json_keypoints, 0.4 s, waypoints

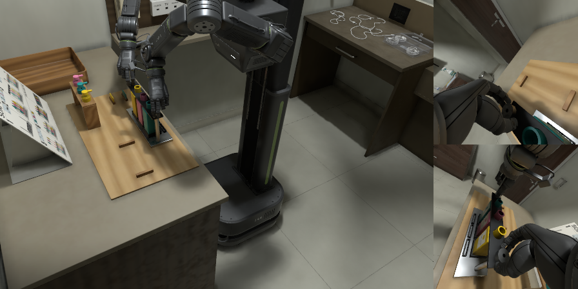R 462 -134 956, 0 0 -100, 51 86 0, 25, tips 13 20 105, 20 57 106, 5 58 105, -8 34 55, -18 33 50. L 462 90 954, 0 0 -100, -31 -95 0, 27, tips 13 -19 104, 20 -58 105, 6 -59 105, -8 -34 55, -18 -33 50. Base. Camera 818 1045 1698, -41 -63 -66, -86 51 4
{"right": {"points": [462.7, -133.7, 1076.1, 450.8, -153.1, 956.2, 473.5, -114.6, 956.0], "thumb": [12.5, 20.2, 104.9], "index": [19.5, 57.1, 105.6], "middle": [5.3, 58.0, 105.3], "ring": [-8.0, 33.9, 55.3], "little": [-18.3, 33.1, 49.8]}, "left": {"points": [461.4, 90.0, 1074.2, 454.4, 67.6, 954.2, 468.9, 111.9, 954.2], "thumb": [12.7, -19.3, 104.2], "index": [19.6, -58.3, 105.1], "middle": [5.6, -58.8, 104.8], "ring": [-8.1, -33.9, 55.1], "little": [-17.6, -33.2, 49.6]}, "base": [0.0, 0.0, 0.000]}

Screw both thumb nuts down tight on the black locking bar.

{"right": {"points": [462.5, -132.9, 1075.3, 452.6, -141.5, 955.4, 472.1, -125.5, 955.3], "thumb": [12.5, 24.1, 104.5], "index": [20.3, 55.0, 105.5], "middle": [5.3, 55.1, 105.0], "ring": [-8.0, 33.9, 55.8], "little": [-17.9, 33.0, 49.2]}, "left": {"points": [461.8, 90.4, 1073.9, 454.4, 83.8, 953.9, 469.3, 97.2, 953.9], "thumb": [16.4, -50.1, 91.4], "index": [18.1, -42.7, 100.1], "middle": [4.6, -43.8, 98.8], "ring": [-8.1, -33.9, 53.1], "little": [-18.3, -33.3, 48.9]}, "base": [0.0, -0.1, 0.000]}
